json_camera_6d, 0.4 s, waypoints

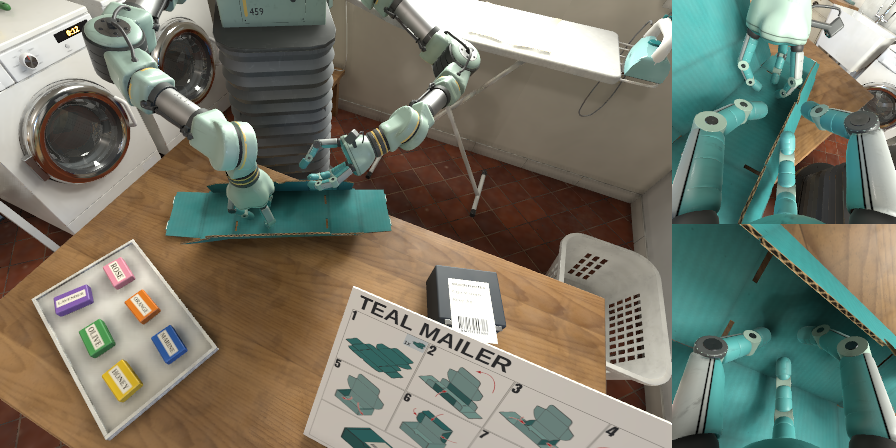R -173 -24 779, 1 45 89, 99 -15 6, 34, tips 0 -24 146, 22 13 147, -22 12 146. L -56 -110 769, -90 43 8, -43 -85 -30, 36, tips 0 29 147, 25 -14 146, -20 -7 144. Base. Camera 1466, 5 -58 -81
{"right": {"position": [-0.173, -0.024, 0.779], "rotation": [-0.164, -0.878, 0.450, 0.986, -0.153, 0.063], "gripper": 0.034, "thumb": [0.000, -0.024, 0.146], "index": [0.022, 0.013, 0.147], "middle": [-0.022, 0.012, 0.146]}, "left": {"position": [-0.056, -0.110, 0.769], "rotation": [0.058, 0.304, -0.951, -0.434, -0.850, -0.298], "gripper": 0.036, "thumb": [0.000, 0.029, 0.147], "index": [0.025, -0.014, 0.146], "middle": [-0.020, -0.007, 0.144]}, "base": [0.000, 0.000, 0.000]}

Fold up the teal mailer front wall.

{"right": {"position": [-0.175, -0.019, 0.790], "rotation": [-0.166, -0.885, 0.435, 0.986, -0.155, 0.061], "gripper": 0.039, "thumb": [0.000, -0.029, 0.148], "index": [0.022, 0.013, 0.147], "middle": [-0.023, 0.014, 0.148]}, "left": {"position": [-0.055, -0.098, 0.770], "rotation": [0.059, 0.308, -0.950, -0.449, -0.842, -0.300], "gripper": 0.037, "thumb": [0.000, 0.029, 0.147], "index": [0.024, -0.014, 0.146], "middle": [-0.020, -0.014, 0.145]}, "base": [0.000, 0.000, 0.000]}
